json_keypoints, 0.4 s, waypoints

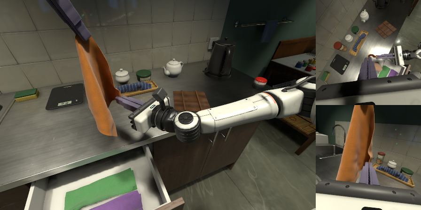R 571 -63 1074, 86 49 -12, 50 -87 4, 2. L 572 -5 1288, 38 -33 -87, -80 -59 -12, 2. Base. Head -22 38. Camera 150 -32 1364, 73 -30 -62, -37 -93 0
{"right": {"points": [467.6, -122.0, 1088.5, 565.5, -53.4, 1073.4, 576.6, -72.5, 1074.2]}, "left": {"points": [526.8, 33.8, 1392.3, 563.0, -11.8, 1286.8, 580.6, 1.2, 1289.5]}, "base": [0.0, 0.0, 0.000], "head": [-0.384, 0.663]}

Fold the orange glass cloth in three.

{"right": {"points": [491.9, -142.1, 1112.7, 572.8, -56.9, 1085.4, 588.7, -74.5, 1088.0]}, "left": {"points": [532.8, 73.5, 1374.8, 570.2, 18.3, 1274.3, 590.4, 30.7, 1277.8]}, "head": [-0.382, 0.665]}
